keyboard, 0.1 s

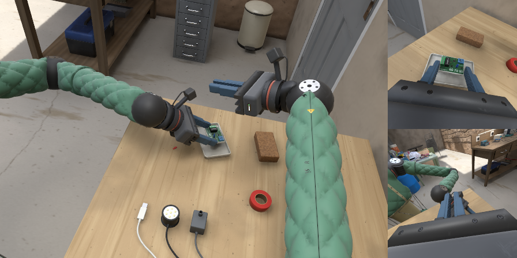R 99 433 566, -80 30 51, 54 -1 84, 9. L 113 647 620, 81 54 21, 24 1 -97, 59. Camera 686, 8 71 70, 99 -11 0

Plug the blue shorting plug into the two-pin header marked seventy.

L> f5 x10
